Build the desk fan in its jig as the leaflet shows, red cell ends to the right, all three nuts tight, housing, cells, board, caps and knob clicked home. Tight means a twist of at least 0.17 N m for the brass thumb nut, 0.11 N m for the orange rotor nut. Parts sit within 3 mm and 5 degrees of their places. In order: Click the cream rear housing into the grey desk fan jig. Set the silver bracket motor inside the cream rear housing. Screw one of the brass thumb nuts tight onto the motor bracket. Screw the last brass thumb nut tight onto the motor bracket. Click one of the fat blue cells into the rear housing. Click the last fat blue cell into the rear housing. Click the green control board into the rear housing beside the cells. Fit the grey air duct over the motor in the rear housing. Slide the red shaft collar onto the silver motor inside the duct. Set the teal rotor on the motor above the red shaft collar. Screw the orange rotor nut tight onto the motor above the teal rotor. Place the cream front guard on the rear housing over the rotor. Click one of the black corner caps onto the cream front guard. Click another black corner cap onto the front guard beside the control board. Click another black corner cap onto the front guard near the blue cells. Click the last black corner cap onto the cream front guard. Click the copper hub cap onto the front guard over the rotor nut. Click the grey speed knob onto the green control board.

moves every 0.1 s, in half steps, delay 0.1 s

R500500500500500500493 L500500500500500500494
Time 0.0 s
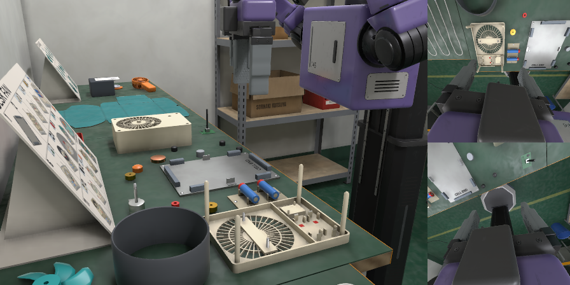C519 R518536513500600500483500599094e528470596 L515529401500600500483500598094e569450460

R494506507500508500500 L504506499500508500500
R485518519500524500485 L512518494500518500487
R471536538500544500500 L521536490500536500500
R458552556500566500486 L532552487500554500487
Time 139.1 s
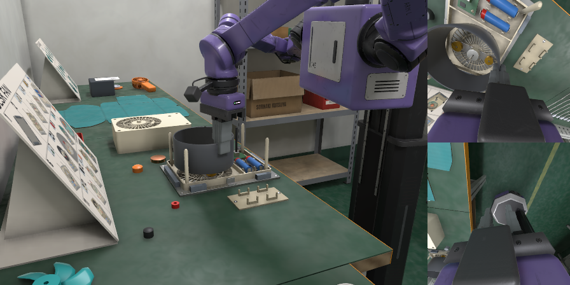C519 R514565595500600500575500566031e580535642 L504572441500600500561500421003e565478399

L500512500
L500512500
L500510500
L500510500
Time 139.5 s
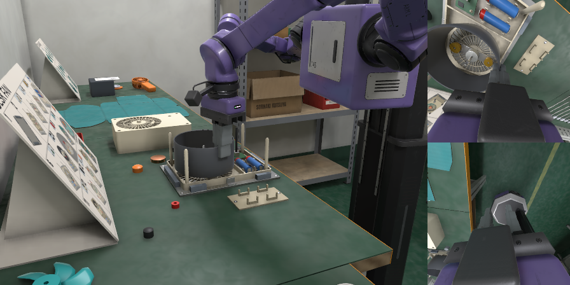C519 R514565595500600500575500566031e580535641 L504574441500600500561500421003e564479398

L500510500
L502512500
L502512500
L502510500500500500510
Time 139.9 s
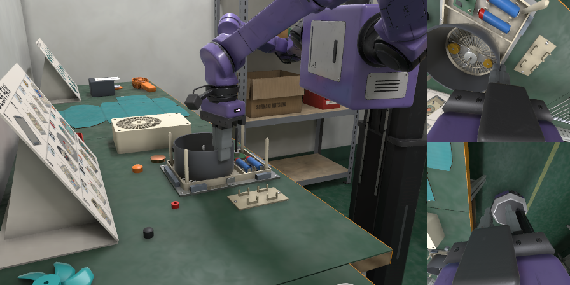C519 R514565595500600500575500566031e580535641 L504576441500600500561500421003e564480399

L500506500500500500509
hold
hold
hold
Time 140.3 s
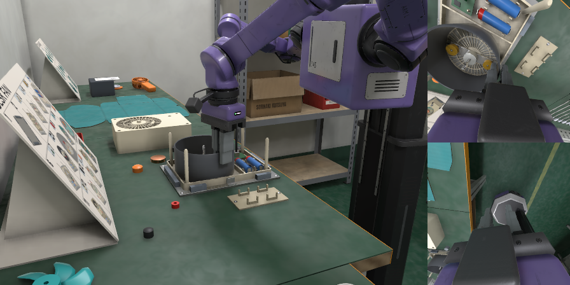C519 R514565595500600500575500566031e580535641 L504577441500600500561500421012e563480399

hold
L500478500
L498456498500500500503
L487434487500494500500
L474430471500484500507
L449444445500468500500
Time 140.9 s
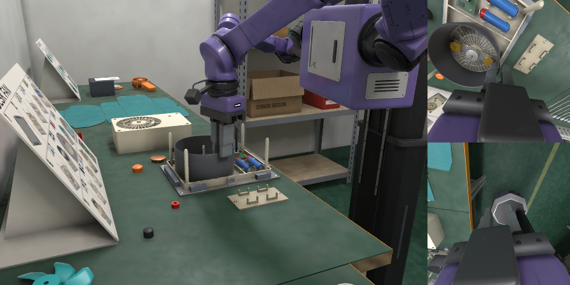C519 R514565595500600500575500566031e580535641 L504571441500600500562500421015e566478399

L431466427500456500503e488502506
L427486424500454500500e478510507
L437498434498460500500e473514508
L454516450498470500500e473516508
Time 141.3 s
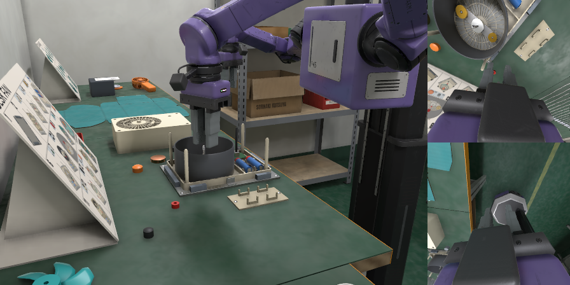C519 R514565595500600500575500566031e580534641 L492564429500600500580500439025e564477400

L464534461498478500500
L464564461500478500500
L459584456500474500503
L460584458500476502500
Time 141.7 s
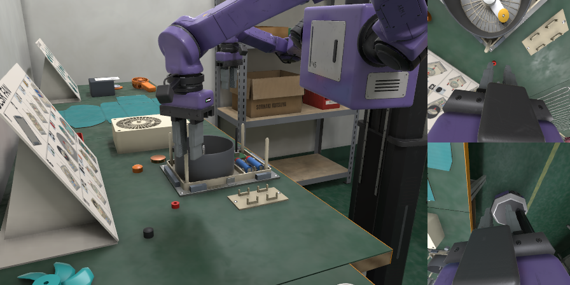C519 R514565595500600500575500566031e580535641 L485571421501600500588499452025e558483401

L468568468500480502500
L482538481
L494516492
hold
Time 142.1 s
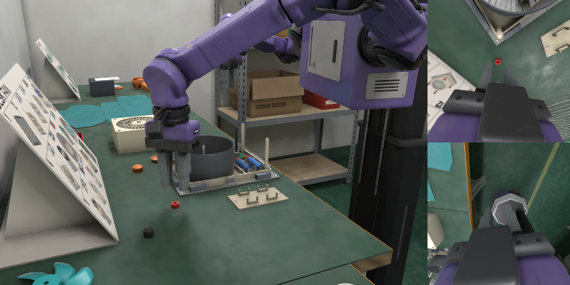C519 R514565595500600500575500566031e580535641 L480582416501600500593499462028e553488402

hold
hold
hold
hold
L500516500
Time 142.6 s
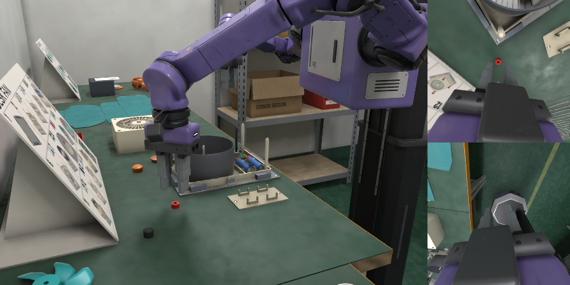C519 R514565595500600500575500566031e580534641 L480582416500600500593500462028e553488402

L498532502500498500500
L498544502
L500542502
L500534500
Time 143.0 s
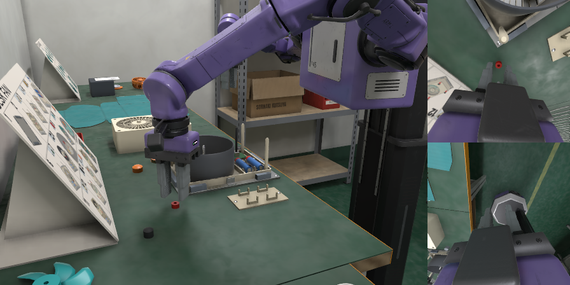C519 R514565595500600500575500566031e580534641 L480588416500600500593499463028e551490403

L500524500
L500514500
hold
hold
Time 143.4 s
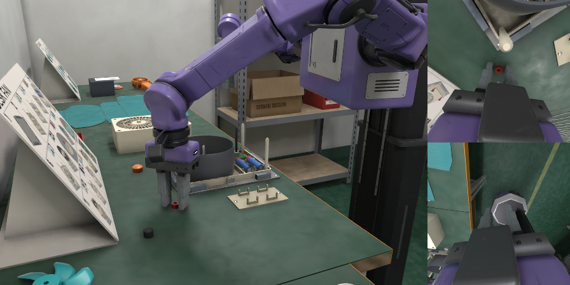C519 R514565595500600500575500566031e580534641 L480591416500600500593500463028e550492403

L500500500502500500472
hold
hold
hold
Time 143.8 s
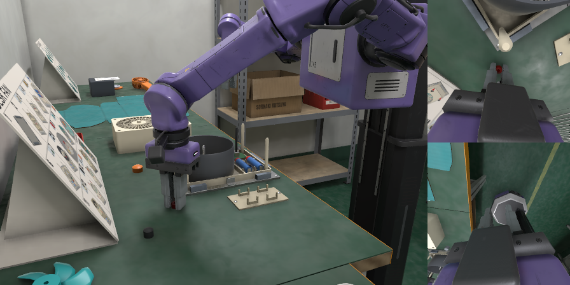C519 R514565595500600500575500566031e580534641 L480591416500600500593500463014e550492403

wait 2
L502480500
L503456505
L506424520e523462497
L512404536e529450500
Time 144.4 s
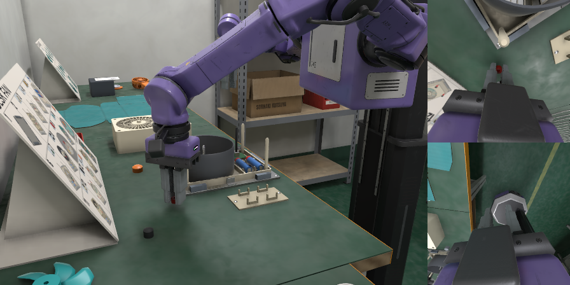C519 R514565595500600500575500566031e580535641 L480585417500600500593500463014e552489403

L519394553e531442507
L523394563e530438513
L525406569e525444518
L525422571e520450521
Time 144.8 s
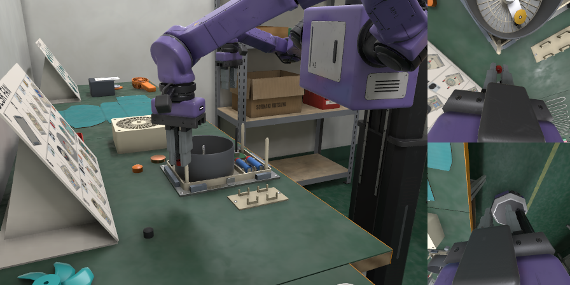C519 R514565595500600500575500566031e580535642 L484567427499600500593501463014e558479404

L523452563e512466519
L520478556e504476517
L523500563e496484519
L527512578e490482526
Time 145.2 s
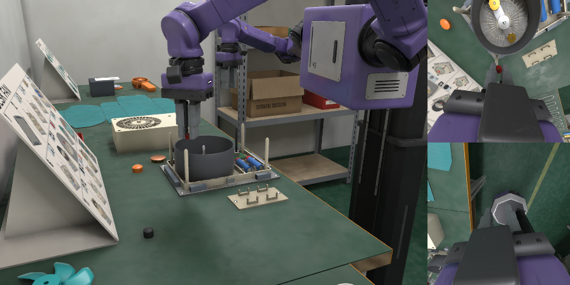C519 R514565595500600500575500566031e580535642 L488561438500600500593500463014e559473408

L532520593e484484535
L534526594e479486538
L527534572e479496530
L515540542e480504518
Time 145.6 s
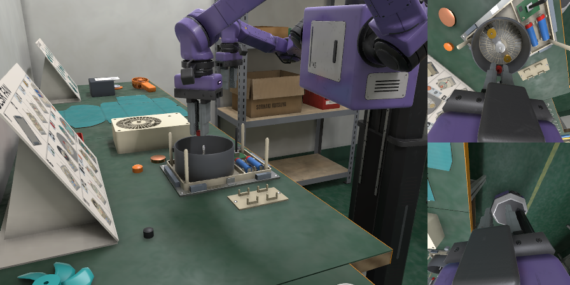C519 R514565595500600500575500566031e580534642 L493565453500600500593500463014e556471414

L507532516e486508507
Le493506503
hold
hold
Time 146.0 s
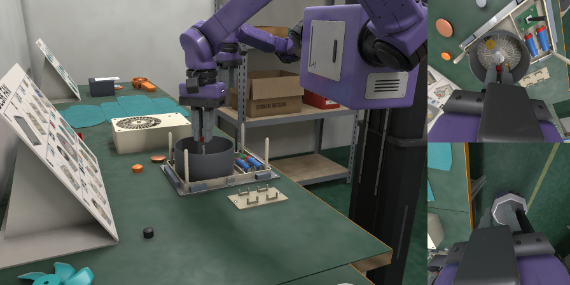C519 R514565595500600500575500566031e580535641 L494569455500600500593500463014e554472415

hold
L500500500
L500504500
L500510500498500500500
L500514500
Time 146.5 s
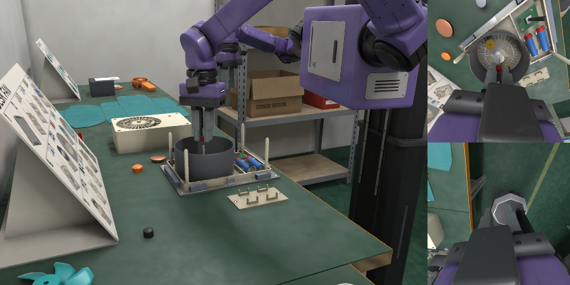C519 R514565595500600500575500566031e580535641 L494569455500600500593500463014e554472415

L500514500
L500514500
L500514498
L500514500
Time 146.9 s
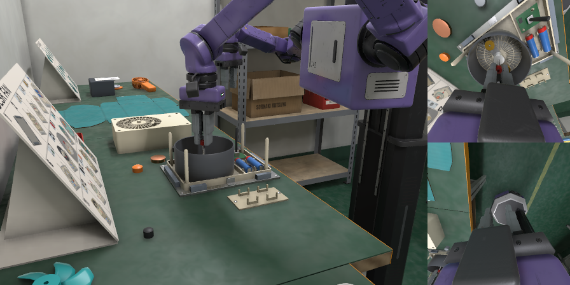C519 R514565595500600500575500566031e580535641 L494572455500600499593499463014e553473416

L500514500
L500514500
L500514500
L500514500
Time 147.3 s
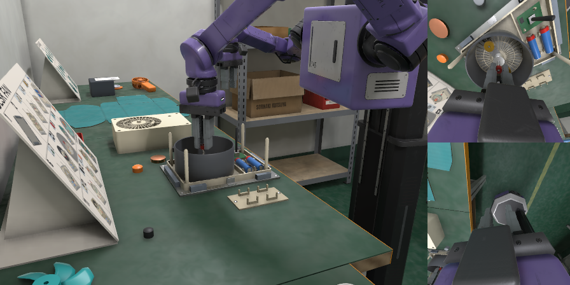C519 R514565595500600500575500566031e580535641 L494575455500600499593499463014e552474416

L500514500
L500514500
L500514500
L500512500
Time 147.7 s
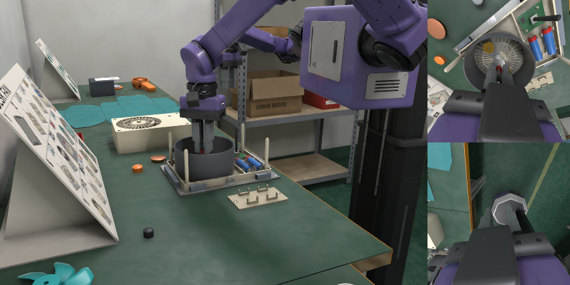C519 R514565595500600500575500566031e580535641 L494577455500600500593499463014e551475416

L500512500
L500514500
L500514500
L500514500
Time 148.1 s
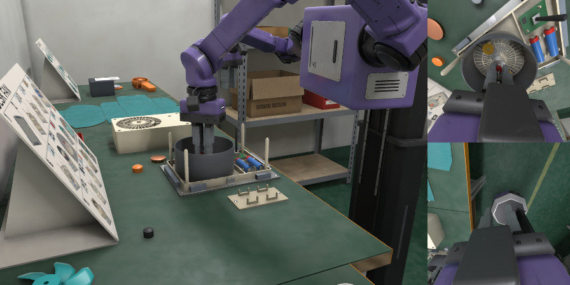C519 R514565595500600500575500566031e580535641 L494579455500600500593500463014e550476417

L500514500
L500514500500500502510
L500510500
hold
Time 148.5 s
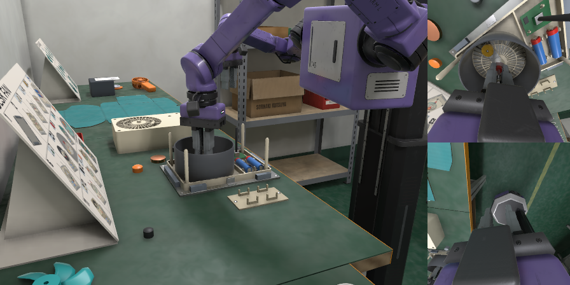C519 R514565595500600500575500566031e580535641 L494582455500600499593500463014e549477417

hold
hold
hold
hold
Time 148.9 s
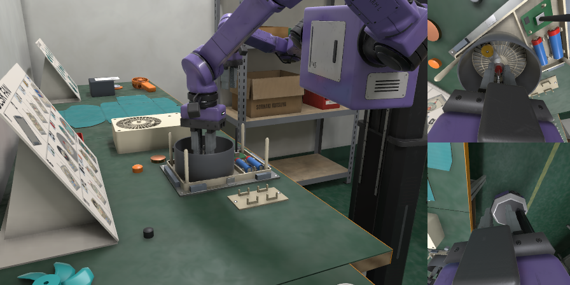C519 R514565595500600500575500566031e580535641 L494582455500600499593500463024e549477417

hold
L500482500
L500462500
L500436500e525478487
L502420500
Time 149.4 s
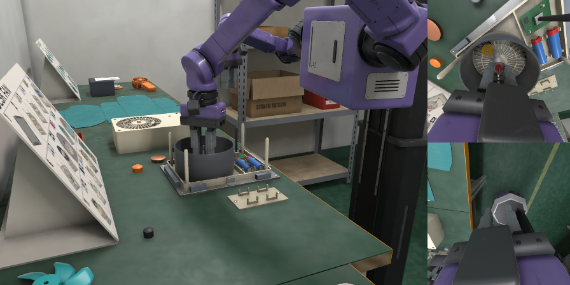C519 R514565595500600500575500566031e580535641 L493579455499600499593500463024e551474416

L502424498
L502438500
L500464500500500498500
hold
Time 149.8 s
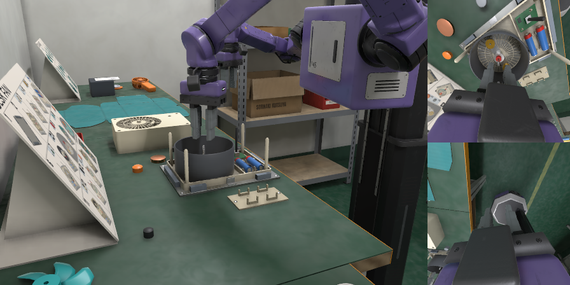C519 R514565595500600500575500566031e580535641 L494566455499600499593501463024e556470415

hold
hold
hold
B501500500
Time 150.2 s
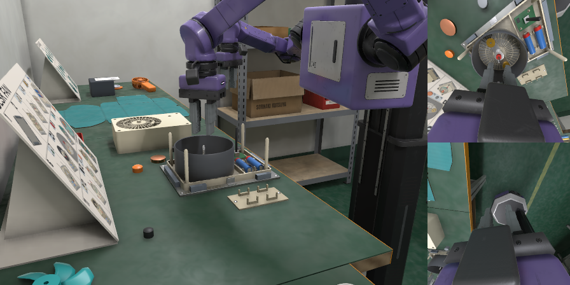C519 R514565595500600500575500566031e580535641 L494565455500600500593500463024e556470415

B510500500
B525500500
B540500500
B548500501
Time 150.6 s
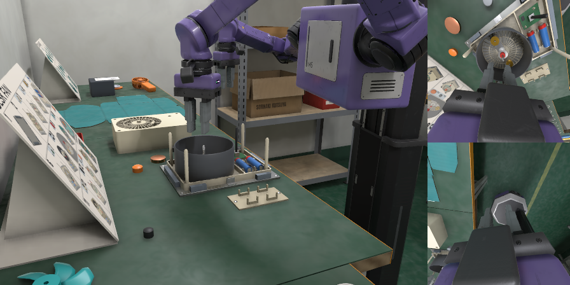C519 R509565594499600500575501566031e576535641 L489564454499600499593501463024e551470414

B548500501
B539500501
B522500500
hold
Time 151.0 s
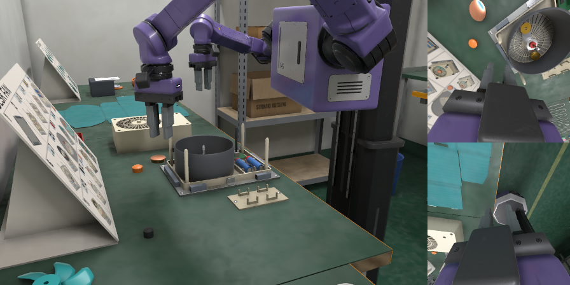C519 R488566591501600500575500567031e555534637 L468566450501600500593499463024e531470411

hold
hold
hold
hold
